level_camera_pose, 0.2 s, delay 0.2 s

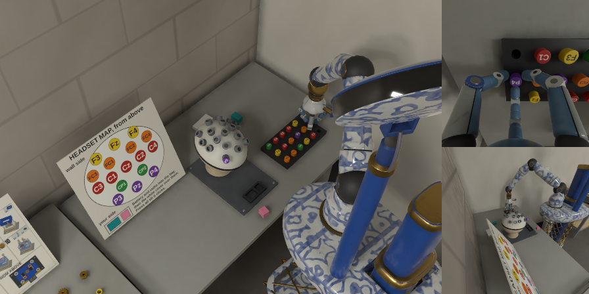R 346 1556 1335, 0 100 0, -96 0 -28, 27, tips 0 -21 147, 19 11 146, -19 11 146. Base. Camera 2331, -1 79 61, 100 1 0
R587889584500600500404500472027t500500500i500500500m500500500 B500500500

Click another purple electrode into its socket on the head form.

R587889584500600500404500473017t500506500i496498501m504498501
